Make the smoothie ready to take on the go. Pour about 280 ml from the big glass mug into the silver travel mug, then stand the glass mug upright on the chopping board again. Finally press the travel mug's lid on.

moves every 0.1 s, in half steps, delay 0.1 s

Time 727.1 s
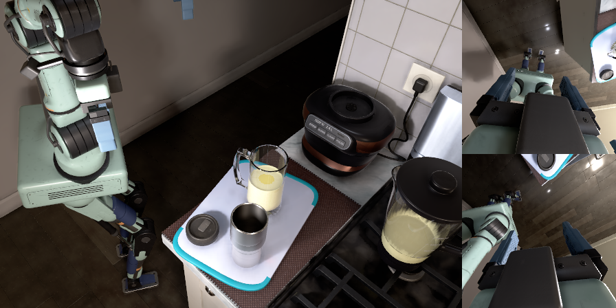C547 R442634387500600500532500405094e400608440 L468634505500600500532500405094e406615517

hold
R506502503500502497500
R514508506500504494500
R532518514500510489500
R552530523499516482500
R573542533499522473500
R589550539498526466500
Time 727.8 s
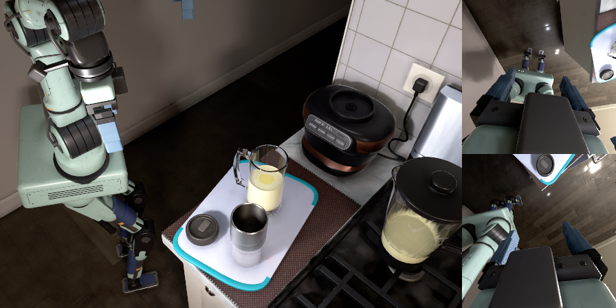C547 R445635388503600500529499404094e399608441 L468634505500600500532500405094e406615517

R599554544497530462500e484504550
R606558545498532460500e487504553
R606558545497532459500e489506555
R606558545498532458500e490506551
R606558545498532458500e493508548
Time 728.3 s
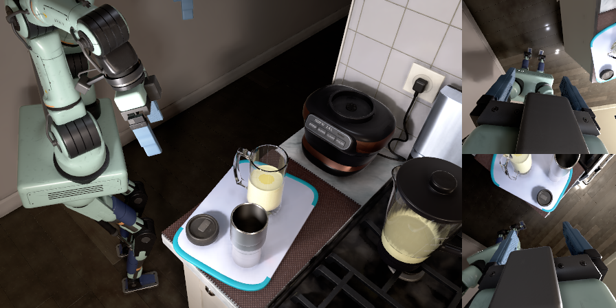C547 R465647397529596495507492401094e396608450 L468634505500600500532500405094e406615517

R605556544498532458500e499508545
R605556544498532460500e506508544
R605556544497532459500e510508543
R606556543497532459500e519510540
R603556543498532458500
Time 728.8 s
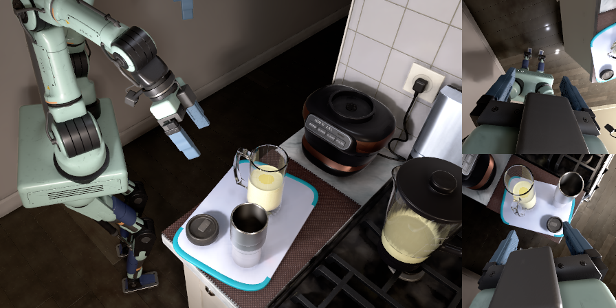C547 R484657404550586486485492401094e396610460 L468634505500600500532500405094e406615517

R598552540498532460500
R590548536498528463500
R573538530499524470500
R555528523499516479500
R532516514500510486500
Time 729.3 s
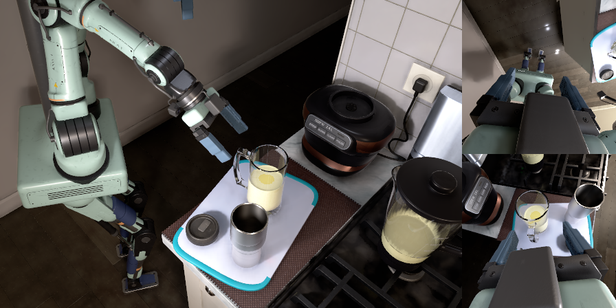C547 R505668413567569471462498408094e403612466 L468634505500600500532500405094e406615517

hold
hold
hold
hold
R506504497
R511510495
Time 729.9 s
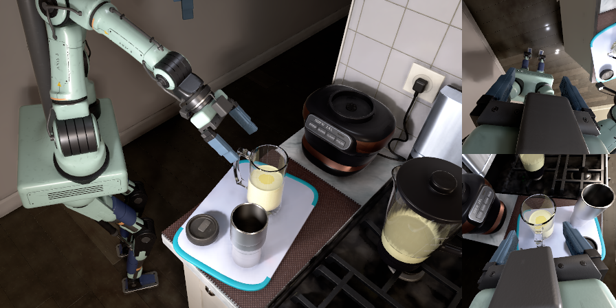C547 R509670415569564468457500410094e405612468 L468634505500600500532500405094e406615517

R523518489
R533528485
R544538480
R552546476
R549546476
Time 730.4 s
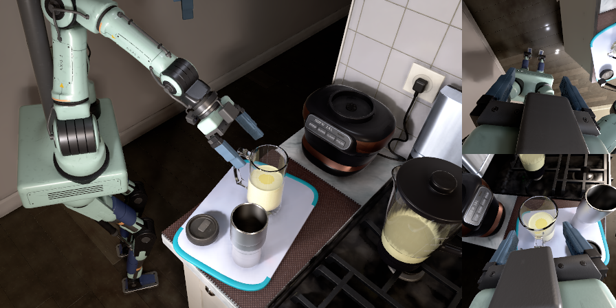C547 R513673413569564468457500410094e410612464 L468634505500600500532500405094e406615517

R543540479
R533530485
R524522488
R517516492
R511510495
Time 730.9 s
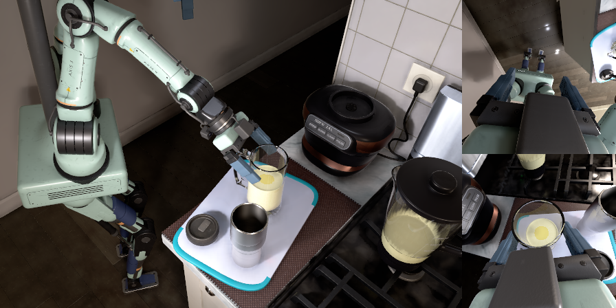C547 R522682408569564468457500410094e420612457 L468634505500600500532500405094e406615517

hold
hold
hold
R500500500500500500460
R500500500500500500460
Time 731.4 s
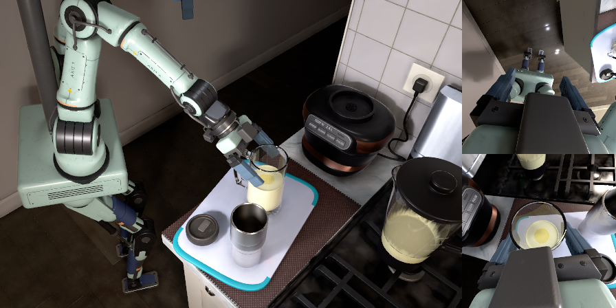C547 R524683408569564468457500410094e422612455 L468634505500600500532500405094e406615517

R501500501500500500490
R501500501500500500490
R501500501500500500490
hold
hold
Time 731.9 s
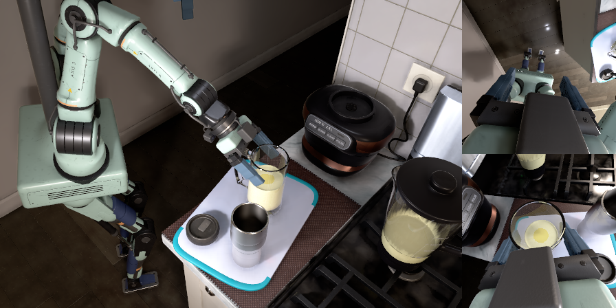C547 R523683408569564467458500409088e422612456 L468634505500600500532500405094e406615517

hold
hold
R500494500
R500486497501500499500
R499470493506500497500
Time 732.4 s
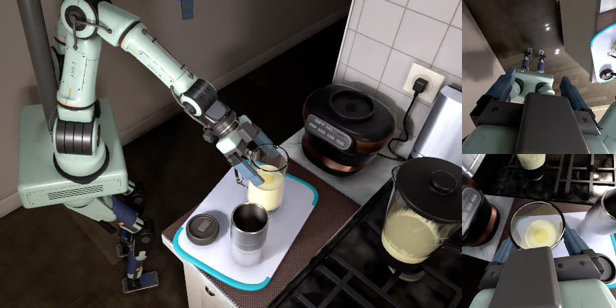C547 R523683408569564467458500409088e422612456 L468634505500600500532500405094e406615517

R499454484510500493500
R495438474519500488500
R491430467526502484500
R488440461533502483500
R491448459534502481500
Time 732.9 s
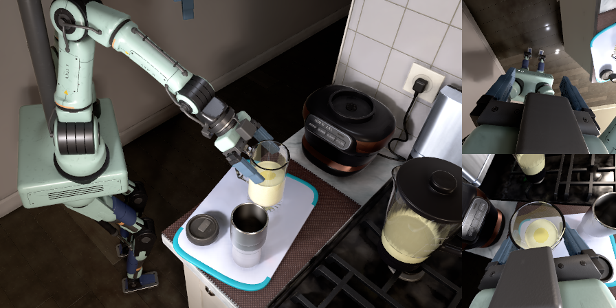C547 R523676404571565474458510410088e418610449 L468634505500600500532500405094e406615517

R491460459536500480500
R493466460536500480500
R493472463536500480500
R493474463537502481500e486504447
R492474466537502481500e493504460
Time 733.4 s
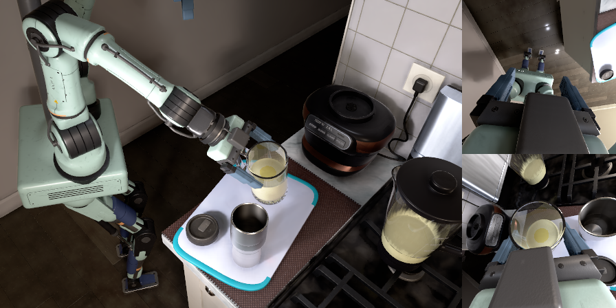C547 R521669396579561489460537416088e410609433 L468634505500600500532500405094e406615517

R492472466539502480500e498504469
R491472467537500478500e502504473
R491472470537500478500
R491474473534500481500
R492476477532502481500
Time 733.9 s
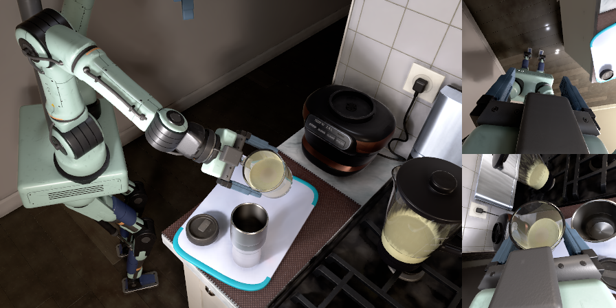C547 R520666389585552503466561428088e410610426 L468634505500600500532500405094e406615517

R493482481526502487500
R495486489520502489500
hold
R497490500510500493500
hold
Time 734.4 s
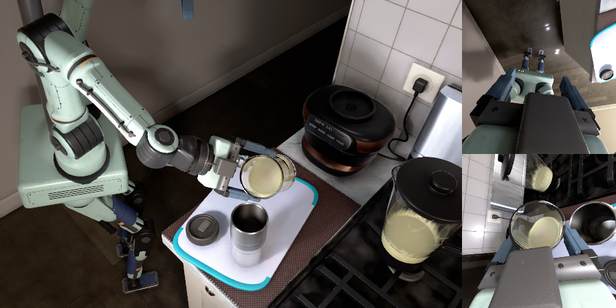C547 R519663385589545509470573438088e411610423 L468634505500600500532500405094e406615517

hold
hold
hold
hold
hold
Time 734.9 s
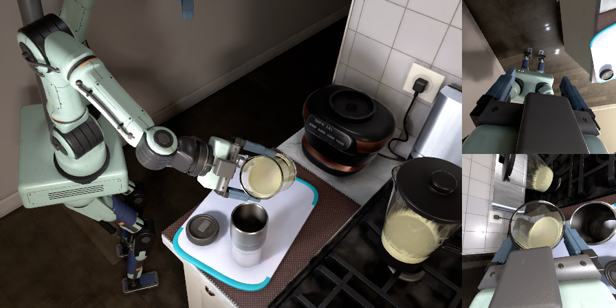C547 R519663385589544510471574439088e411610423 L468634505500600500532500405094e406615517

R497490503
hold
hold
hold
R497492503
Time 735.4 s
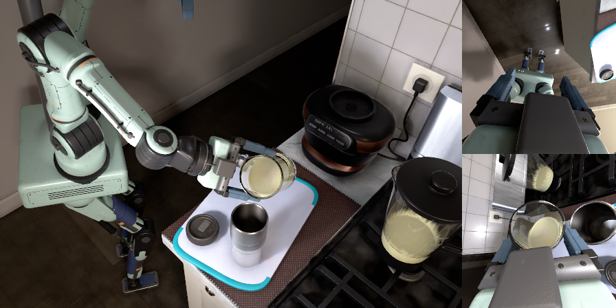C547 R519663385589544510471574439088e411610423 L468634505500600500532500405094e406615517

hold
hold
R497492503507500493500
R496492501513502490500
R496492501519502488500
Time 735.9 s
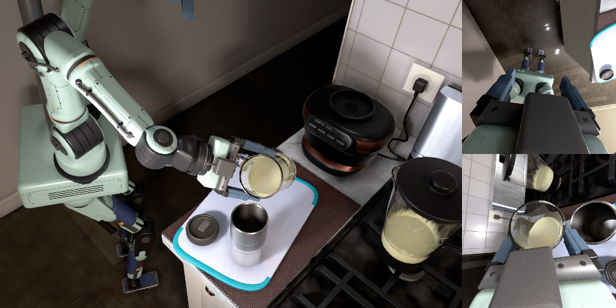C547 R519663385589543510471574439088e411610423 L468634505500600500532500405094e406615517

R496492501524500488500
R496492498526500487500
R496490498527500485500
R496492498526500487500
R497490500522500488500
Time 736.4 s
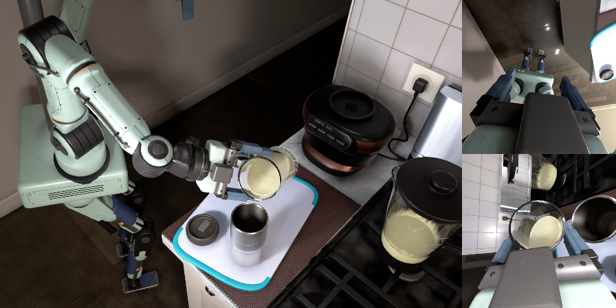C547 R518663385592536515476582449088e412611422 L468634505500600500532500405094e406615517

R497492500519500491500
R497490500516500491500
R497492500516500491500
R497492500516500491500
R497492500516500491500
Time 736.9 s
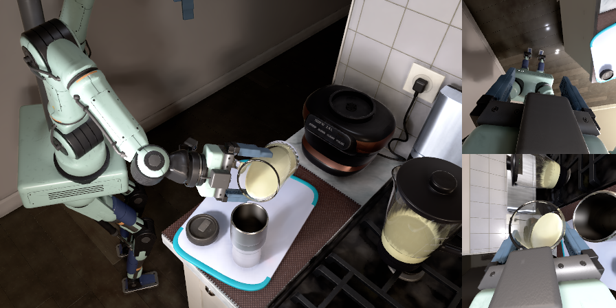C547 R518662385593531518480588457088e413611420 L468634505500600500532500405094e406615517

R497490500516500491500
R497490500516500491500
R497490500516500491500
R499490499516500491500
R499490499516500491500
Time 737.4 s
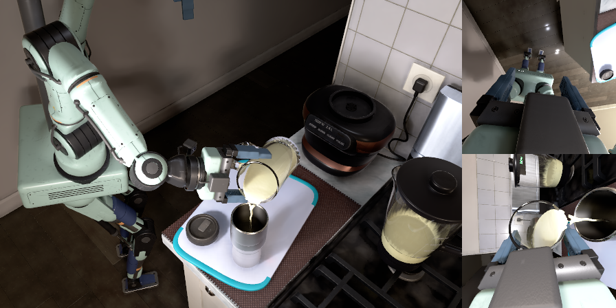C547 R518662385595525520483592464088e415612419 L468634505500600500532500405094e406615517

R499490499516500491500
R496490498516500491500
R497492500516500491500
R496492498516500491500
R497490500516500491500
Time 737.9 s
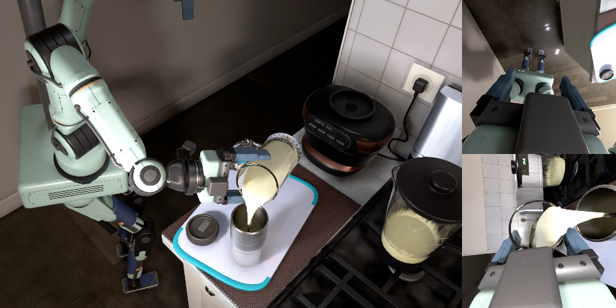C547 R518661384595520522487595471088e416612418 L468634505500600500532500405094e406615517

R496490498516500493500
R497490497516500493500
R497490497516500491500
R499490499516500491500
R499490499516500491500
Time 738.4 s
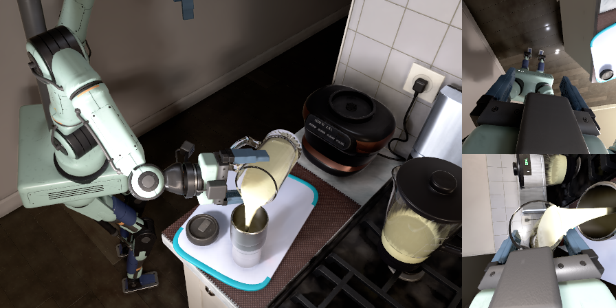C547 R517661384596516523489597478088e417613417 L468634505500600500532500405094e406615517

R497490500514500492500
R496490498514500492500
R496490498514500492500
R497492500514500492500
R499492499
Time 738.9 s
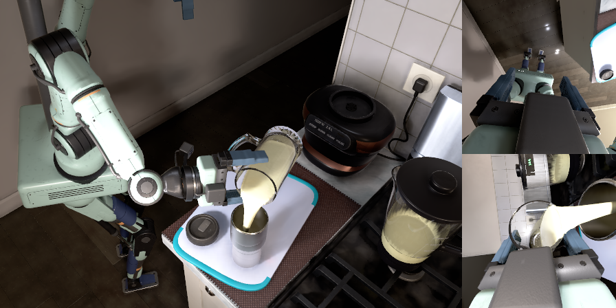C547 R517660383596511524493599484088e418614416 L468634505500600500532500405094e406615517

R500492500510500493500
hold
R499494501
hold
hold
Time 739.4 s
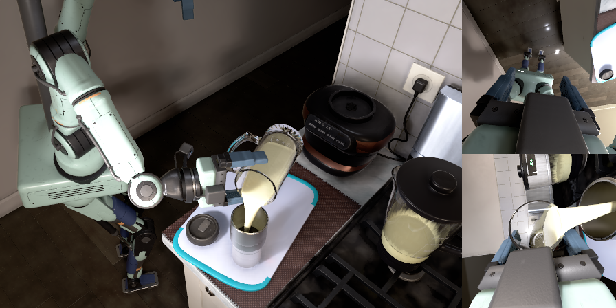C547 R517660383597508524495599488088e418614415 L468634505500600500532500405094e406615517

hold
hold
hold
hold
R500496503500500500500
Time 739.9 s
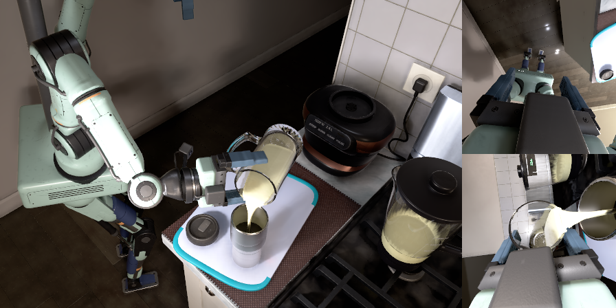C547 R517660383597508524495599488088e418614415 L468634505500600500532500405094e406615517

R501498504493500501500
R501500507481500507500
R501502510474500511500
R503502511469500513500
R503502511469500513500
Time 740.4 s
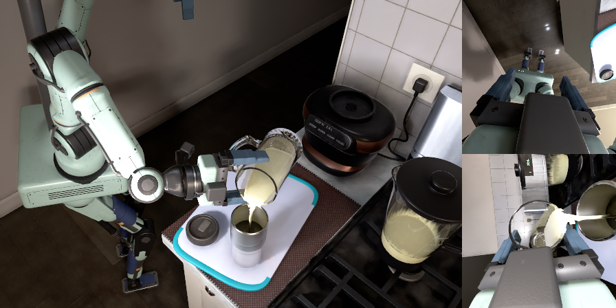C547 R517661383596514523491598480088e417613417 L468634505500600500532500405094e406615517

R503500509467500512500
R501500507467500512500
R501500507466500513500
R500498506467500515500
R500496506473500512500
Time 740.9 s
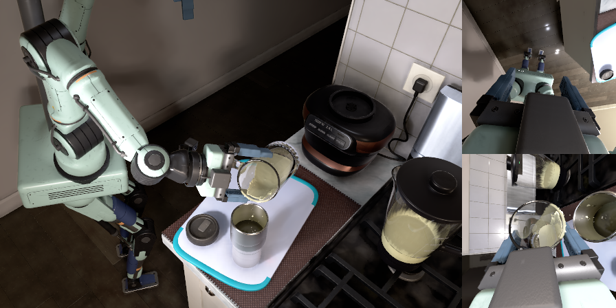C547 R518662385593533516478586453088e413611421 L468634505500600500532500405094e406615517

R498494504480500508500
R499492501489500503500
R499492501
hold
hold
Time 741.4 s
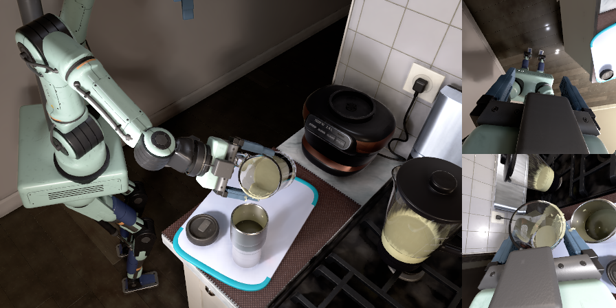C547 R518663386590542510472575440088e411610423 L468634505500600500532500405094e406615517

hold
hold
hold
hold
hold
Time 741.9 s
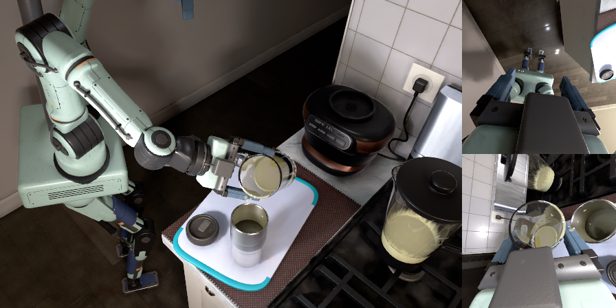C547 R518663386590542510472575440088e411610423 L468634505500600500532500405094e406615517

hold
hold
R498496504501500499500
R498500507496500501500
R501502516487500504500
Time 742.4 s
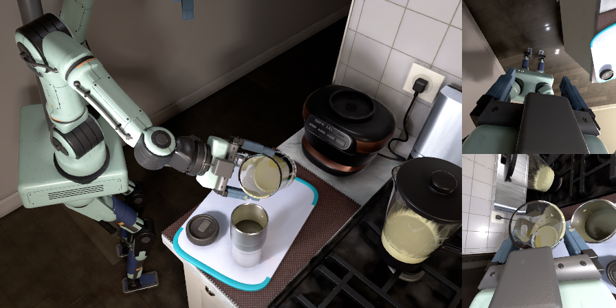C547 R518663386590542510472575440088e411610423 L468634505500600500532500405094e406615517

R504506521480500508500
R505510531471498513500
R505514537466498516500
R506514541461498517500
R507514543460500516500
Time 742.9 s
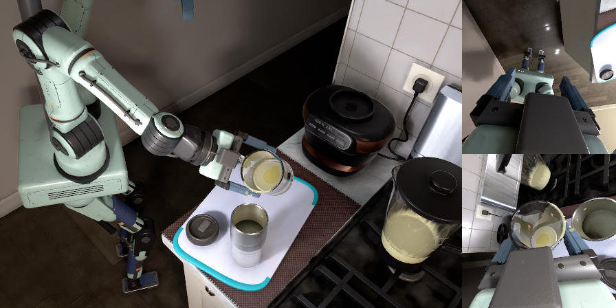C547 R519666390586551502466560428088e409609426 L468634505500600500532500405094e406615517

R507514545460500516500
R507516545460500516500
R507518548460498516500
R509524550458498517500
R510532554458498517500
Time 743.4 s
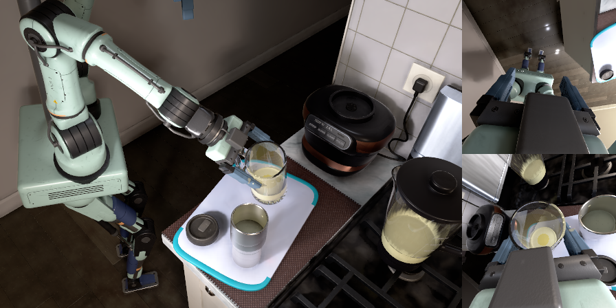C547 R521670397579560487460534415088e410608435 L468634505500600500532500405094e406615517

R510542551463500516500
R507546543470500512500
R505546531480500508500
R501536518489498505500
R498524510
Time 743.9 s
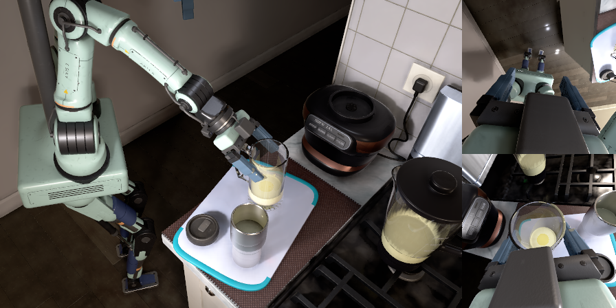C547 R523679407571563470457505410088e418610452 L468634505500600500532500405094e406615517

R498514504
R497506503
R499502501
hold
R497500500499500501500
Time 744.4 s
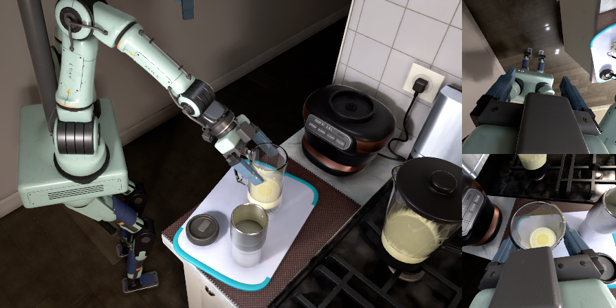C547 R523683408571564469458502409088e420611453 L468634505500600500532500405094e406615517

R500504500494502503510
hold
hold
hold
hold
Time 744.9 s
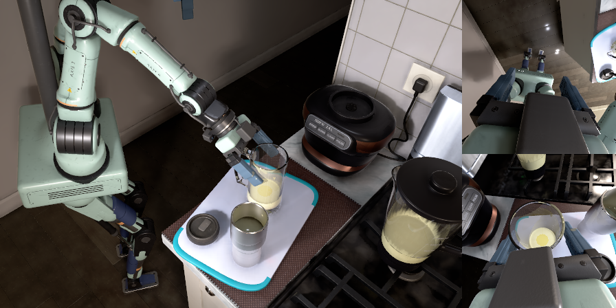C547 R523683408570564467457499410094e422612456 L468634505500600500532500405094e406615517

hold
hold
hold
hold
R500502497
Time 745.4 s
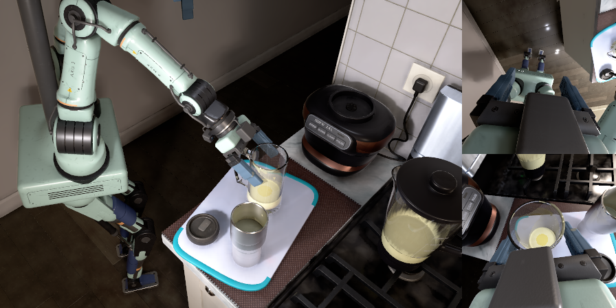C547 R523683408570564467457499410094e422612456 L468634505500600500532500405094e406615517

hold
hold
hold
R494492503
R486482508
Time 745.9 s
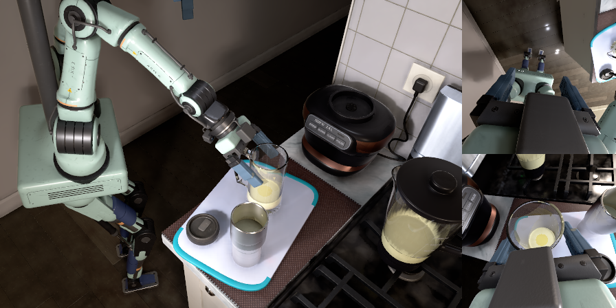C547 R523684408570564467457499410094e422612455 L468634505500600500532500405094e406615517

R470464515
R453448520501500501500
R427436519503498506500
R405434510505496511500
R390454486508494520500
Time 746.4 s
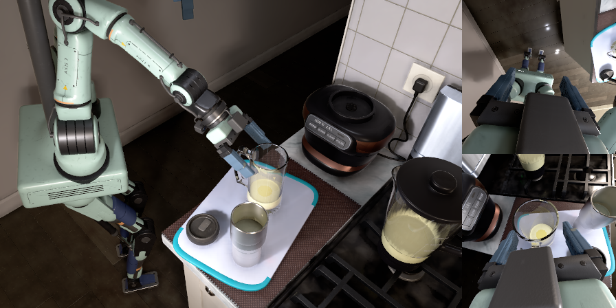C547 R516677410569564467458499409094e413611460 L468634505500600500532500405094e406615517

R379482460511492529500e430494490
R382512436515490536500e457492466
R386534423516488540500
R395552418516488543500
R403568415516488543500
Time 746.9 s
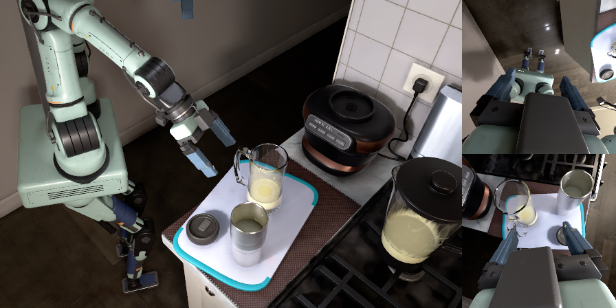C547 R496672405560576475462499407094e400609458 L468634505500600500532500405094e406615517

R423586421513490537500
R448604431510490531500
R476608448508494523500
R498602463505496514500
R509578478
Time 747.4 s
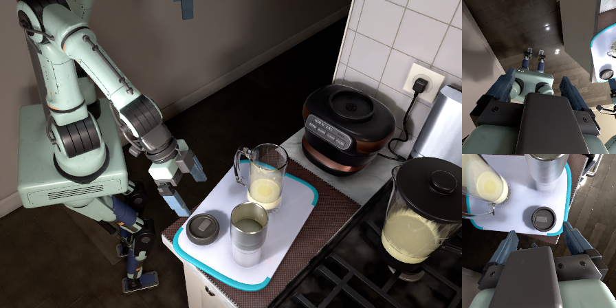C547 R480687390540591487470500405094e406608443 L468634505500600500532500405094e406615517

R512554489
R510528496
R504514499
hold
R500502500
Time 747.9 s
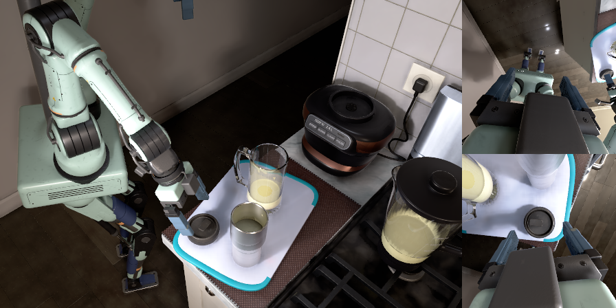C547 R482701386536593489471500404094e411609434 L468634505500600500532500405094e406615517

hold
hold
R503506500
R507514499
R511528497
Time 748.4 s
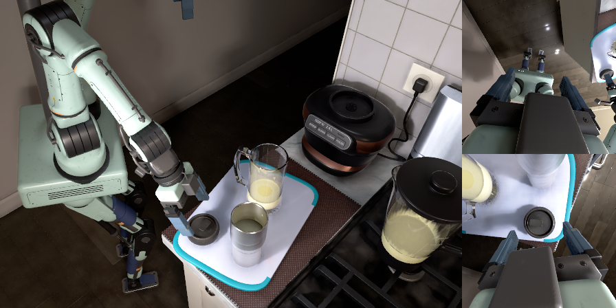C547 R482701386536593489471500404094e411609434 L468634505500600500532500405094e406615517

R517540495
R519548493
R519550493
R517542495
R513534496
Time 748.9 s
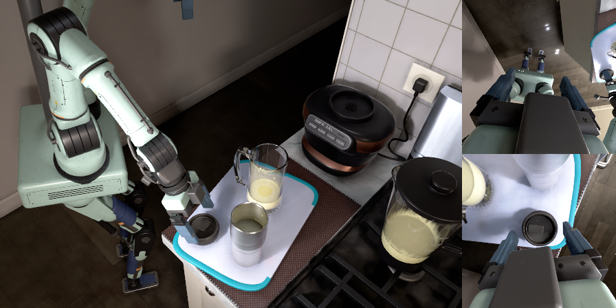C547 R485709385536593489471500404094e415610428 L468634505500600500532500405094e406615517

R510522499
R506514500
R503508500
R501504499
hold
